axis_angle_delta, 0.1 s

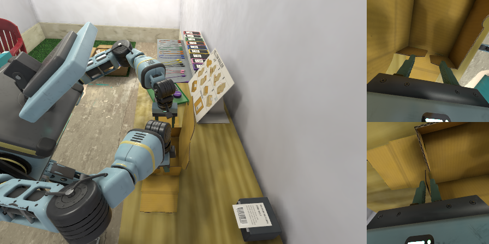R 558 -106 919, 15 -1 -99, 6 100 0, 13. L 557 122 935, 3 -1 -100, -100 4 -3, 63. Base. Camera 533 -544 1582, 12 72 -68, 99 -9 7

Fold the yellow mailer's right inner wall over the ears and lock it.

right position: -1.0 -2.6 2.7; rotation: 0.03 0.98 0.20 5.2; gripper: 0.5
left position: -0.3 0.1 -1.1; rotation: 0.52 0.82 -0.24 0.6; gripper: 6.3
base: 0.0 0.0 0.0
